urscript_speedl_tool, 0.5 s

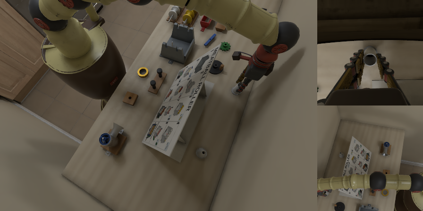R 311 638 320, 2 100 -1, -44 0 -90, 31. Base. Camera 698, -9 93 35, 99 10 0

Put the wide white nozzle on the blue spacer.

speedl(in_tool([-0.004, 0.007, -0.119, 0.00, 0.00, 0.00]), a=5)
rq_move(255)
set_base([0.000, 0.000, 0.000])
